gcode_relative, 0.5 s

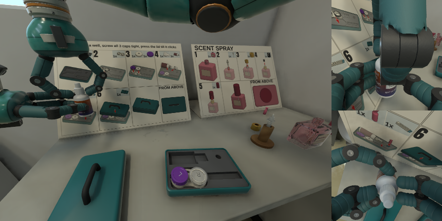R 498 116 132, 0 -1 -100, 41 -91 1, 23, tips 0 -20 130, 12 20 131, -12 20 130. L 495 121 112, 33 -93 -19, -94 -33 1, 25, tips 0 21 145, 12 -21 147, -12 -21 147. Base. Head -14 26. Camera 194 -23 218, 87 -22 -44, -25 -97 0

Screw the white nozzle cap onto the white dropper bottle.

T1 G91 G1 X-0.5 Y0.0 Z1.6 A-0.4 B0.1 C39.9 S22.6
T2 G91 G1 X0.0 Y0.0 Z0.0 A0.0 B0.0 C0.0 S9.9
